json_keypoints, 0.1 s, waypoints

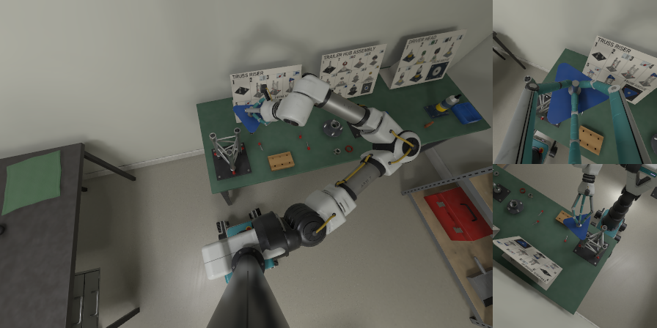R 521 -204 1208, 66 22 -72, -3 -95 -32, 19, tips 0 -12 200, 9 10 201, -19 11 199. Base. Camera 54 -29 1866, 34 -11 -93, -31 -95 0
{"arm": {"points": [442.1, -229.9, 1294.4, 522.0, -185.2, 1214.5, 520.7, -222.2, 1202.0], "thumb": [0.0, -12.3, 199.8], "index": [9.1, 9.8, 200.7], "middle": [-19.3, 10.9, 199.1]}, "base": [0.0, 0.0, 0.000]}

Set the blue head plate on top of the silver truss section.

{"arm": {"points": [415.1, -133.7, 1283.5, 491.6, -88.0, 1202.2, 493.0, -111.0, 1194.3], "thumb": [0.0, -5.2, 197.6], "index": [2.5, -1.4, 197.0], "middle": [-19.6, 11.0, 199.2]}, "base": [0.0, 0.2, 0.000]}
